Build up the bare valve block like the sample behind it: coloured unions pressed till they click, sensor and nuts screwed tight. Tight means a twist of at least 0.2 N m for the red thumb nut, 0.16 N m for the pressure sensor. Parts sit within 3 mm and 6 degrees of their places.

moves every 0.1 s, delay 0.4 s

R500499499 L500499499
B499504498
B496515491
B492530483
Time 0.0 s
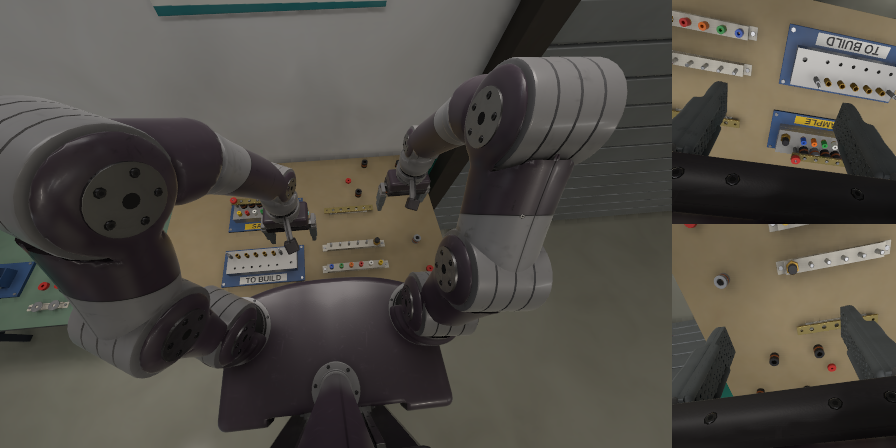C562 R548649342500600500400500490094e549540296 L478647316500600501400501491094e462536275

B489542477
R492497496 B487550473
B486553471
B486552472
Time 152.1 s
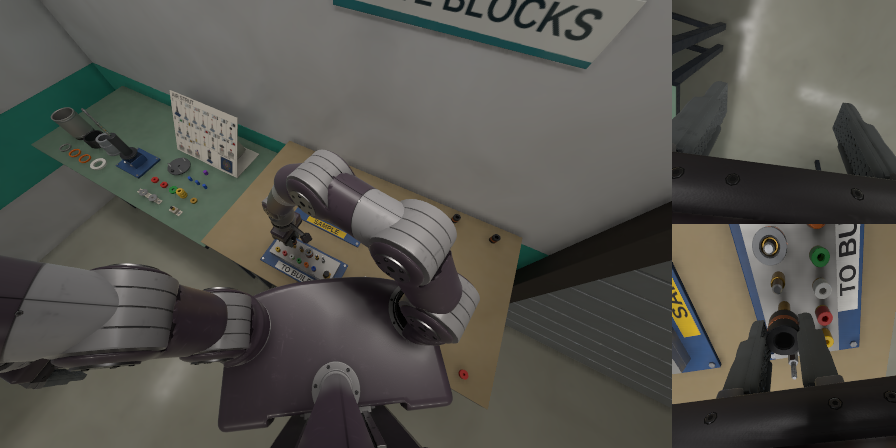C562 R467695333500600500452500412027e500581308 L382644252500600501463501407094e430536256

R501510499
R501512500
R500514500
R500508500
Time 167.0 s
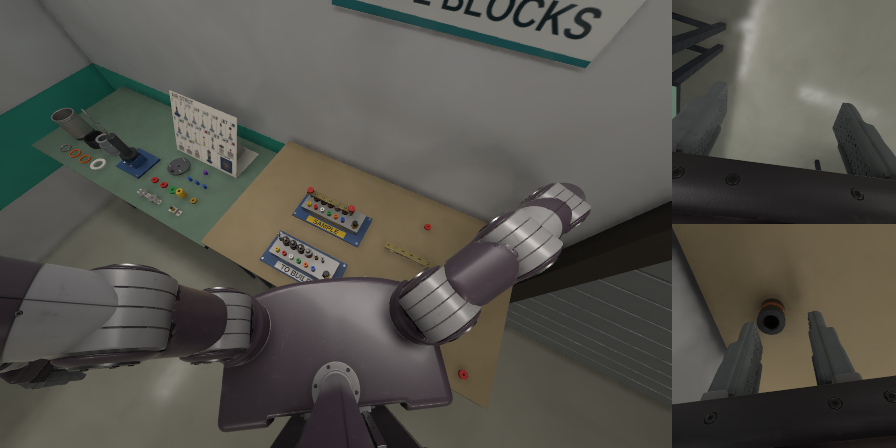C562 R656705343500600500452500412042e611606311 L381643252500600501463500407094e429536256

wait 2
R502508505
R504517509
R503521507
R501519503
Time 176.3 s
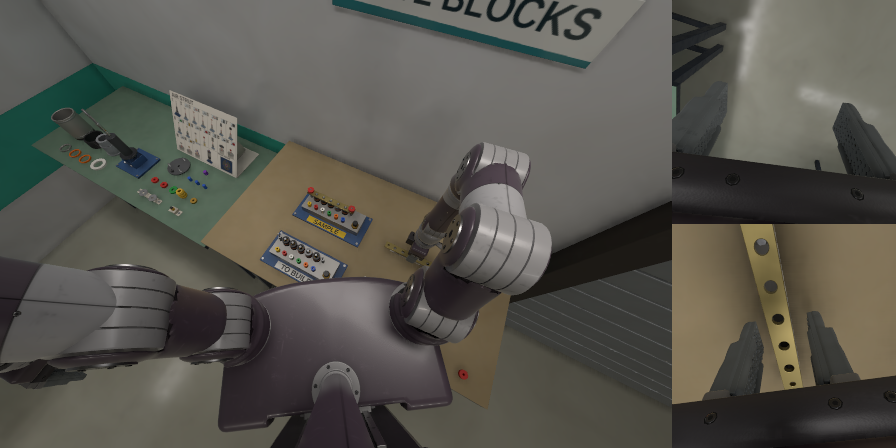C562 R574708327500600500452500412041e569583315 L381644252500600501463501407094e429536256

R501515503e499516499 Le500498500
R500511500e500512499
Re501505499
R501500500
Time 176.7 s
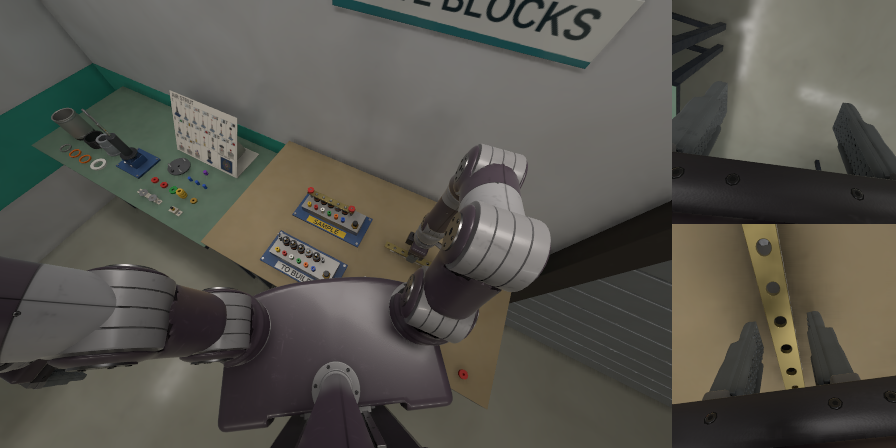C562 R574711328500600500452500412041e570585316 L381644252500600501463501407094e429536257

hold
hold
R500500500500500500460
hold
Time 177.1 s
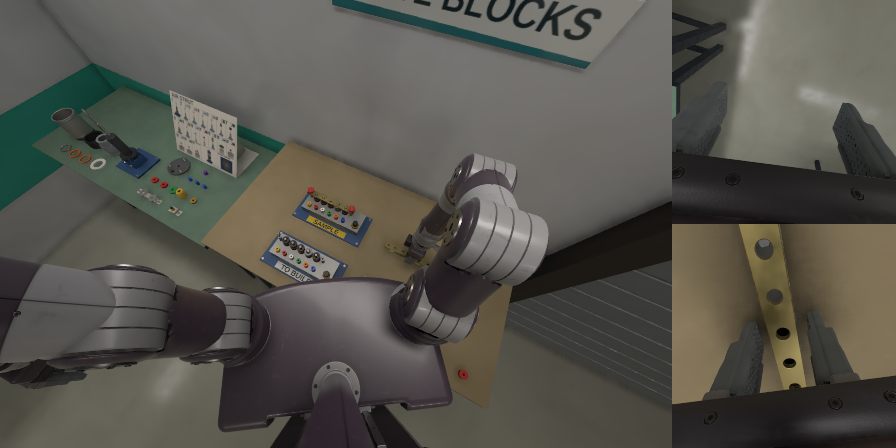C562 R574716328500600500452500412041e570590316 L381644252500600501463500407094e429536256

hold
hold
R500499499
R500497499
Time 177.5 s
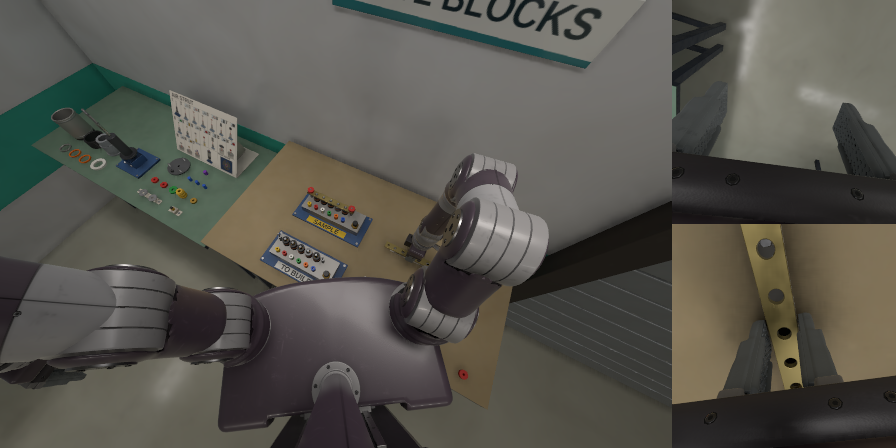C562 R574715328500600500452500412026e570590316 L381644252500600501463500407094e429536256

R498489500
R494476501
R482467503
R463467506
R448474507
R440484507499500501500
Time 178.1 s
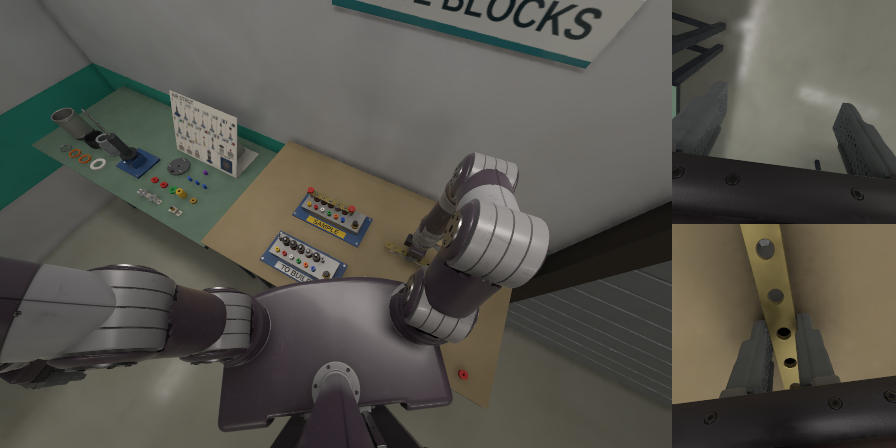C562 R574714328500600500452500412024e569588315 L381643252500600500463500407094e429536256

R436490507
R437492506
R437492504e461498492 Le500499500
R436492502
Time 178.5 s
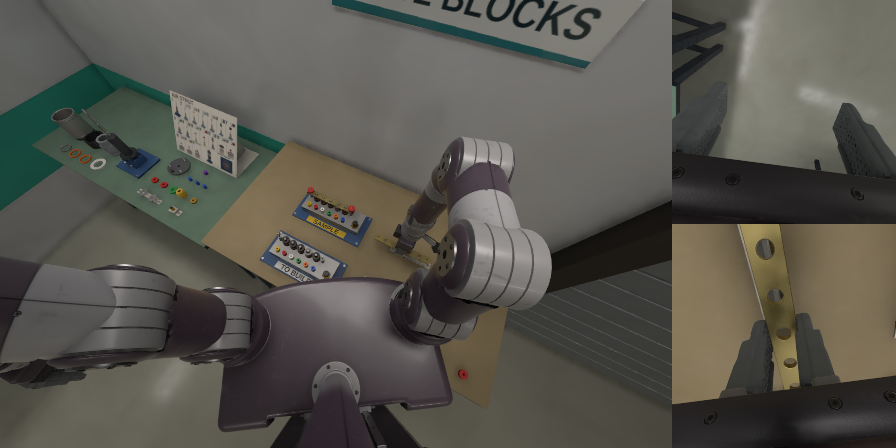C562 R562701330501600501452501412024e556576312 L381644252500600500463500407094e429536257

R436491501
R436491500
R436491499
R436492498
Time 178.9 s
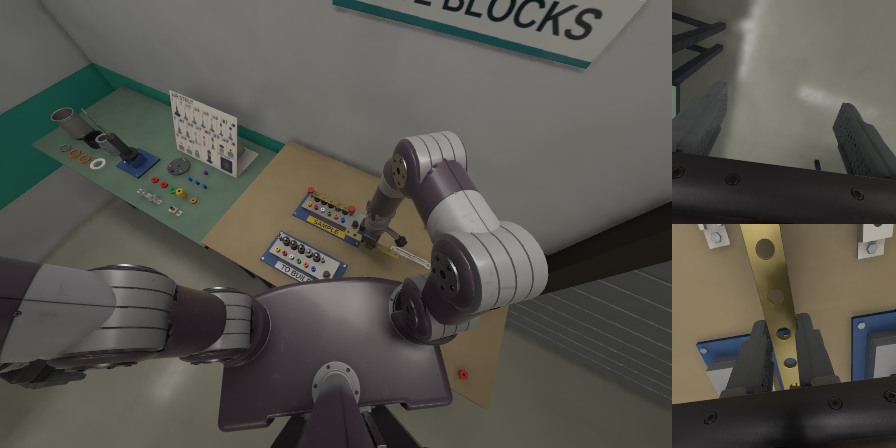C562 R531697333502600500452501412024e538574311 L382644252500600500463500407094e429536256

R437493496
R440495495
R452499496
R467505497
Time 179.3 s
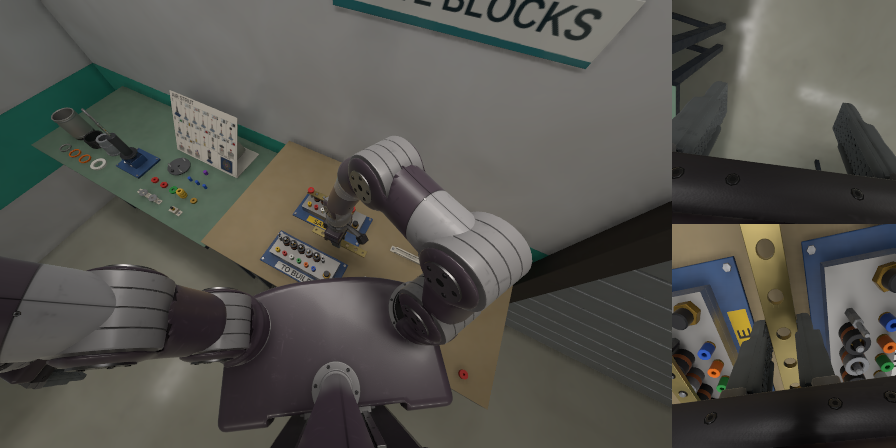C562 R503693333501600500452501412024e522574307 L382644252500600500463500407094e429536256

R483506498
R494503499
hold
hold
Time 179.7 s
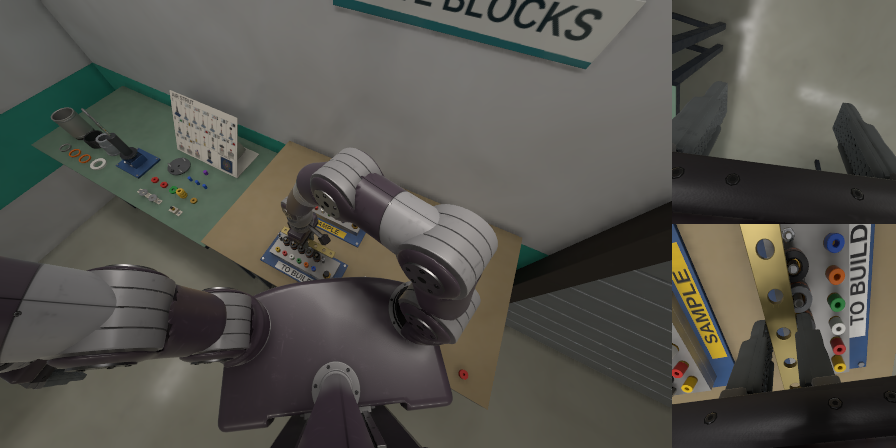C562 R480691331501600500452500412024e509578305 L382644252500600500463500407094e430536256

hold
hold
hold
R501500499
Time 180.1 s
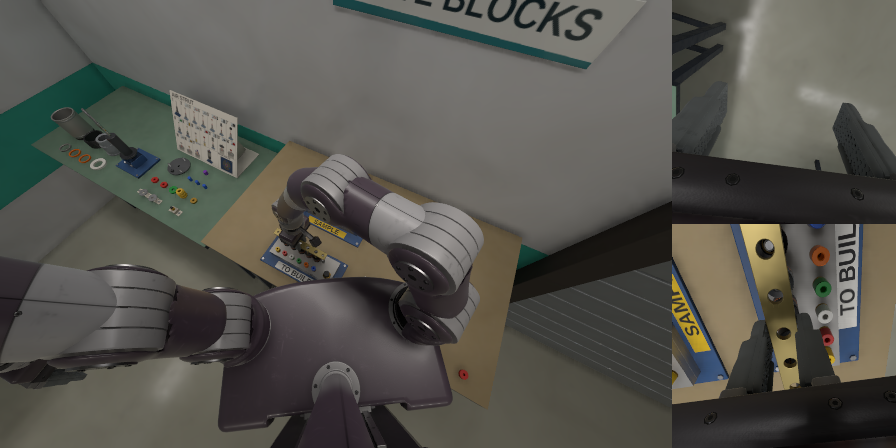C562 R473693330500600500452500412024e506580305 L382644252500600501463500407094e430536256

R501502499
R501503499
R501504500
R501504500
R501504500
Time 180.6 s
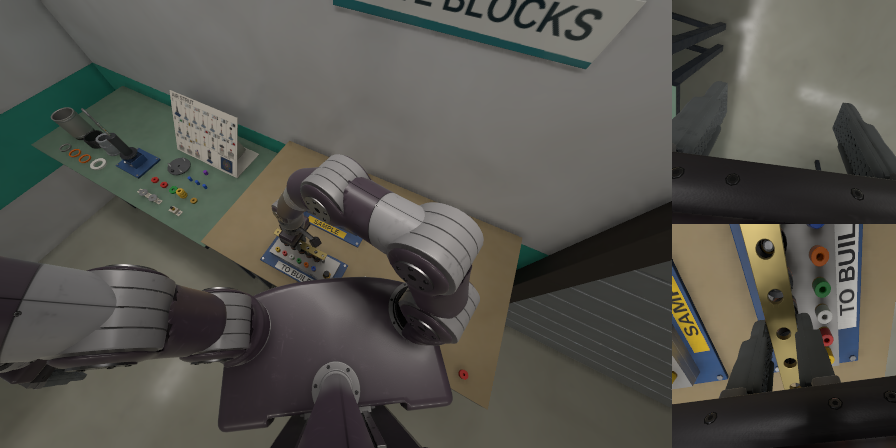C562 R473694330500600500452500412024e506580305 L382644252500600501463500407094e429536256

R501504499
R501505499
R501505499
R501504500
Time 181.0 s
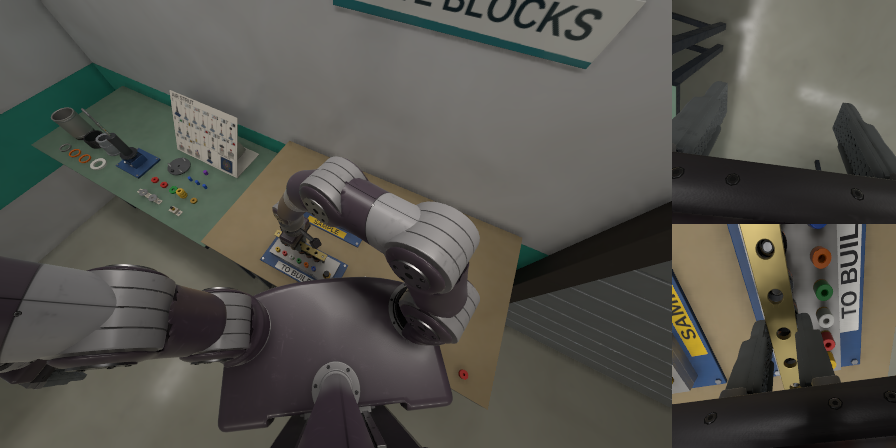C562 R473696330500600499452500412024e505582305 L382644252500600501463500407094e429536256

R501504500
R501504500
R501503500
hold
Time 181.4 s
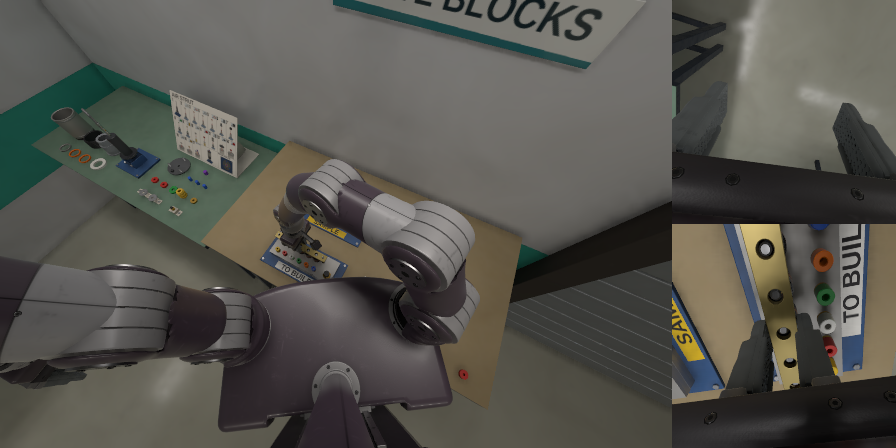C562 R473699330500600499452500412024e504584306 L382644252500600501463500407094e429536256

R501499499
hold
hold
hold
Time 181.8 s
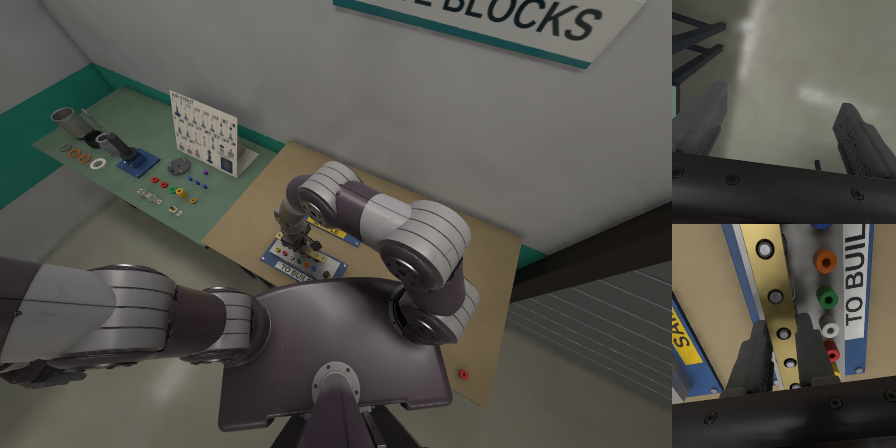C562 R473701330500600500452500412024e504586306 L382644252500600501463500407094e429536256

hold
R502499499
hold
hold
R501500500500500500518
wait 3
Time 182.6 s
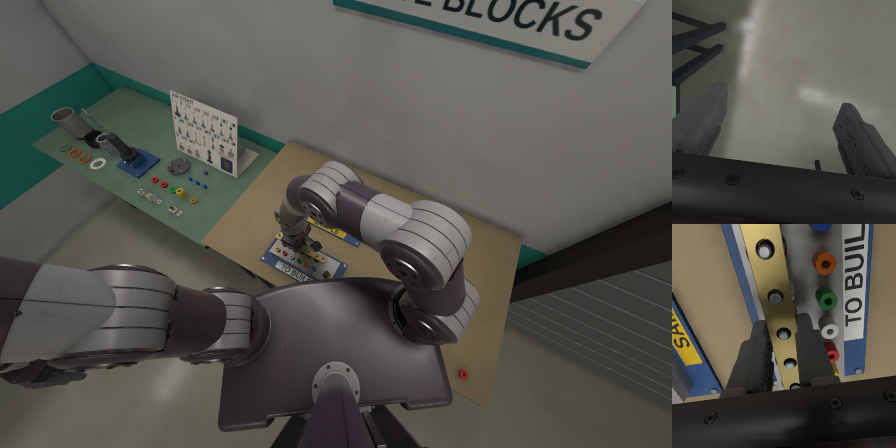C562 R473701330500600500452500412024e504585306 L382644252500600501463500407094e429536256

hold
R501495499
R502489500
R517486503
R535486507
R550492510
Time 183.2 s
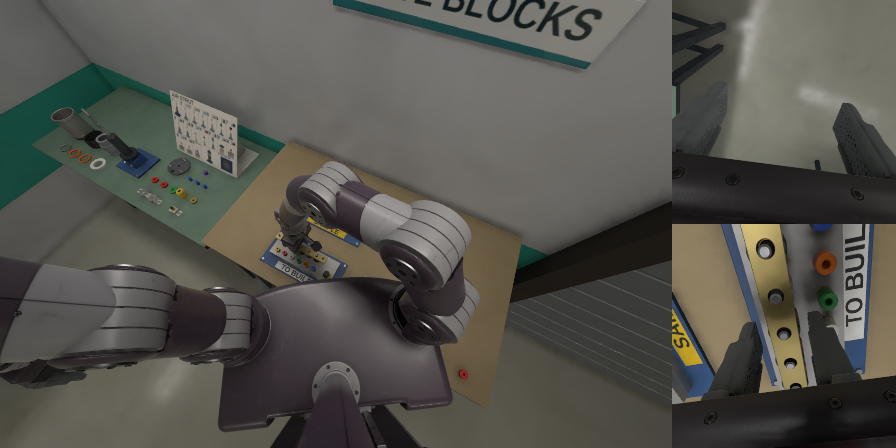C562 R473701330500600500452500412042e504586306 L382644252500600501463500407094e429536256

R560499512e532491509
R564503513e535495511
R564504513e534497512
R564505512e535498512
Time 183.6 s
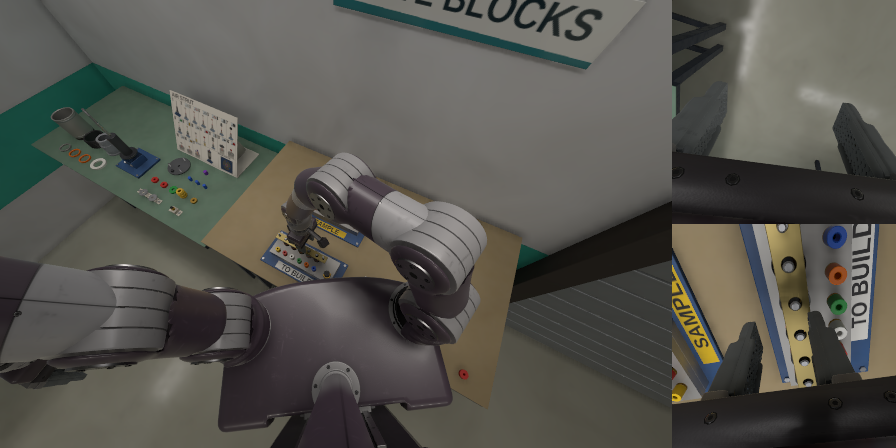C562 R481696331500600500452500412042e510580307 L382644252500600501463501407094e430536257

R563505512e536500512
R564505513e537501512
R565505513e538503511
R564505513e538504509
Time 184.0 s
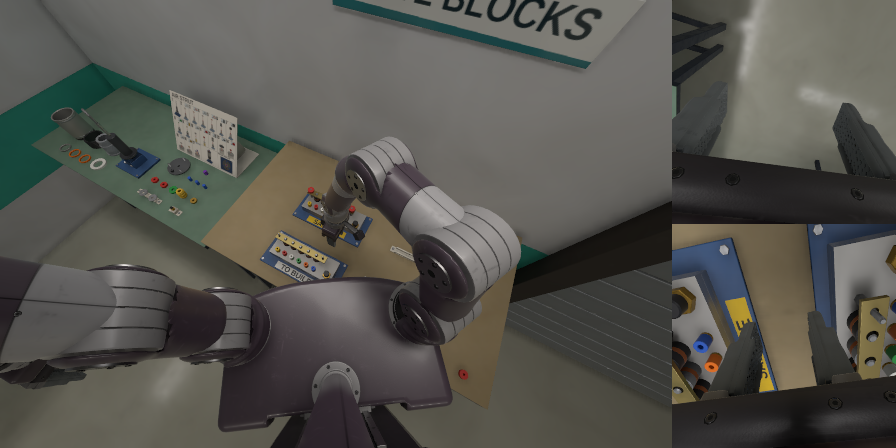C562 R504696337499600499452499412042e524577311 L382644252500600501463501407094e429536256

R564505513e539506507 Le501500500
R564505512
R565504513
R565504513
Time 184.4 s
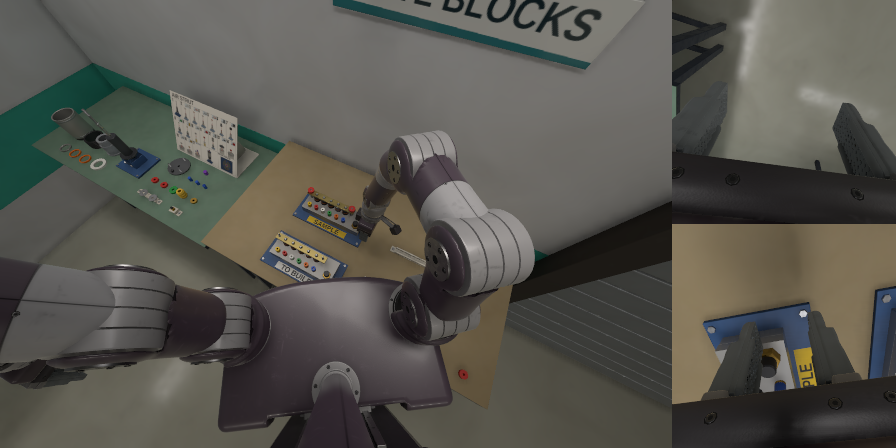C562 R535699343499600499452499412042e541577317 L382644252500600501463501407094e429536256

R564505513
R561509513
R557512512
R542515508
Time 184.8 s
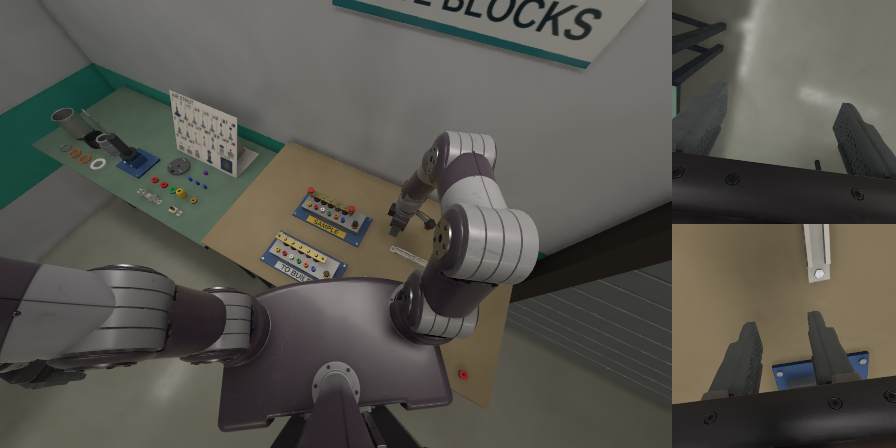C562 R559700349499600499452499412042e559581320 L381644252500600501463501407094e429536256

R524517504
R511512502
hold
hold
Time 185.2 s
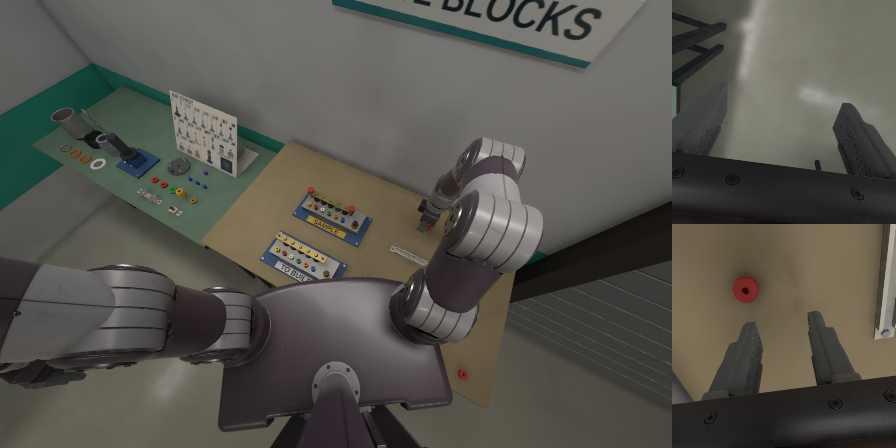C562 R589704355499600499452499412042e575588322 L381644252500600501463501407094e429536256

hold
hold
hold
R501507504
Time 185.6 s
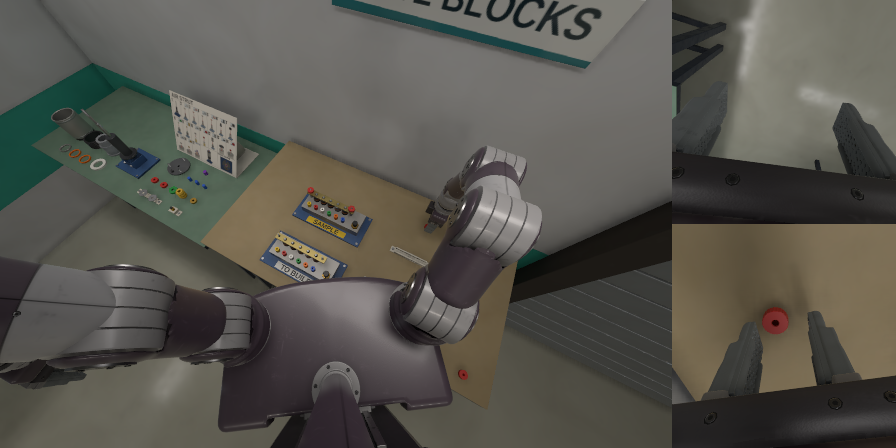C562 R595709357500600499452499412042e579593323 L381644252500600501463500407094e428536256

R502514507
R502516505
R501514502
R500508500
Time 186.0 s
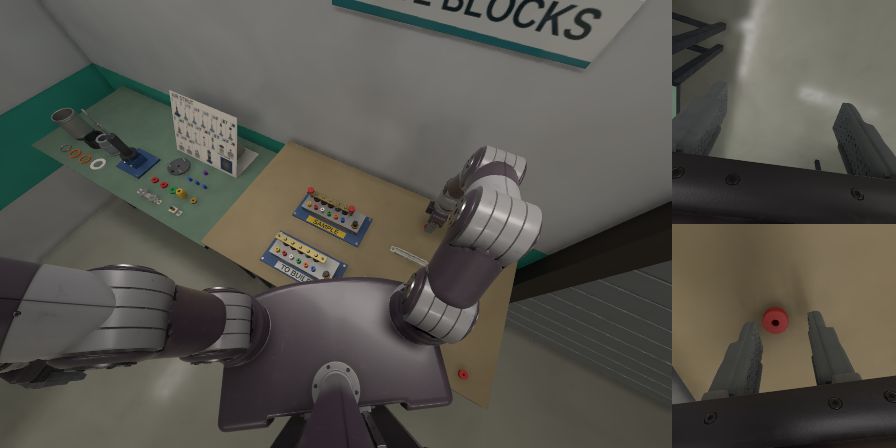C562 R595710357500600500452500412042e579593323 L381644252500600501463500407094e429536256

R500502499
hold
hold
hold
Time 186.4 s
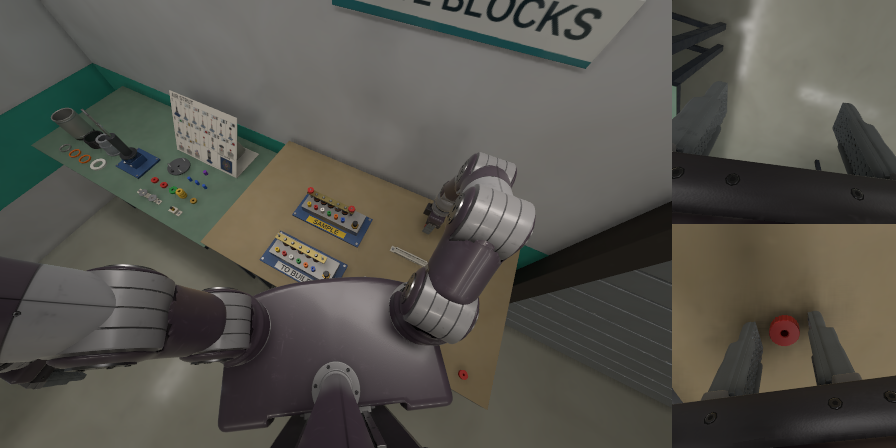C562 R596716359500600499452499412042e579600325 L381644252500600500463500407094e429536256

hold
R500499500500500500460
R500499500500500500460
R500499499500500500469
R500500499
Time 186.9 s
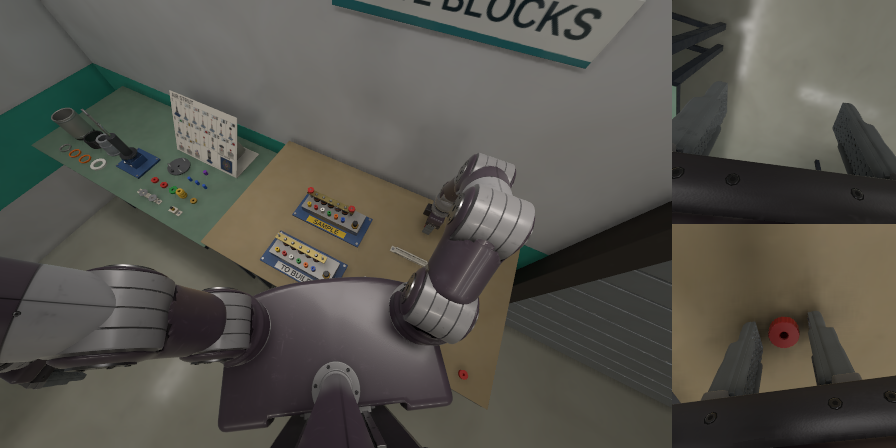C562 R596717359500600500452500412042e580600326 L381644252500600501463500407094e429536256

R500498500
R500495500
R493490497501495500500
R480482492501485500500
R464479485500474500500
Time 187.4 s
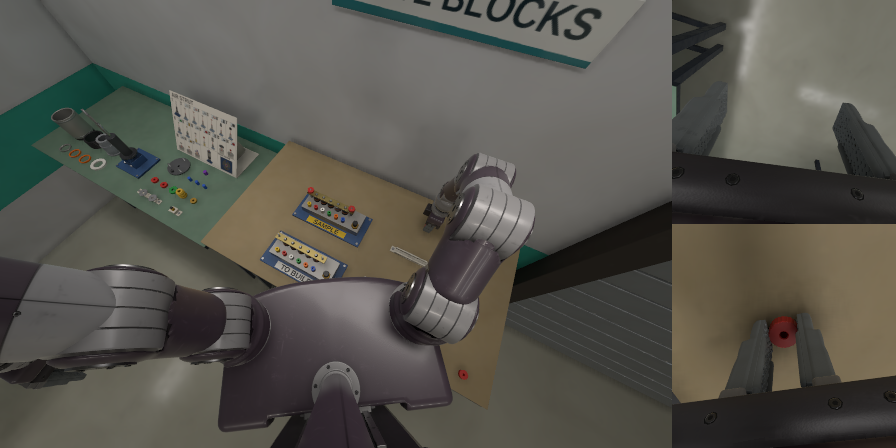C562 R596717359500600500452500412024e580600326 L381644252500600501463500407094e429536256

R450481480499464500500
R442483477499458501500
R440485476499457501500e463479488
R440487476499456501500
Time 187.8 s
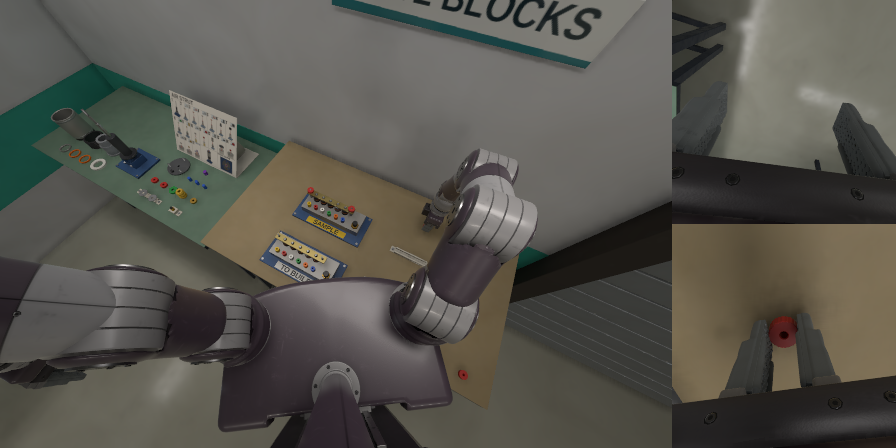C562 R591712357500600501462501408024e576595324 L381644252500600500463500407094e428536256

R440487476499456501500
R441487477499456502500
R440487476499456502500
R440486477499456501500
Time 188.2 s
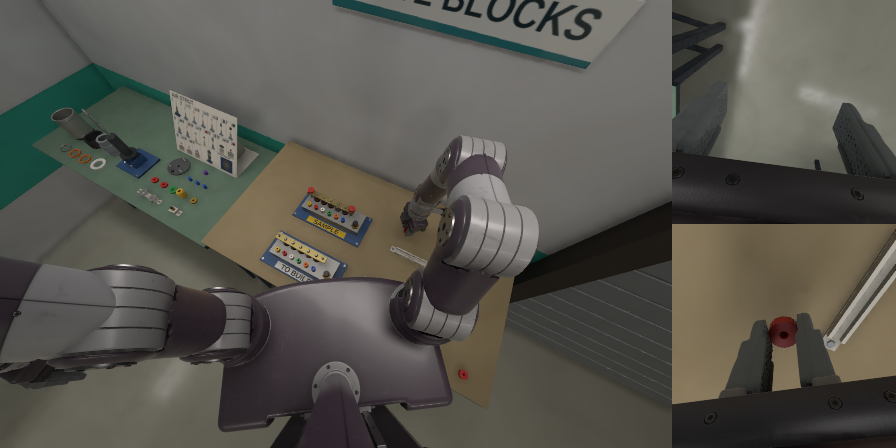C562 R571705349501600500512500401024e562583320 L381644252500600500463500407094e429536256

R440486477499455501500
R440486476499455502500
R440486476499456502500
R441488477499457501500
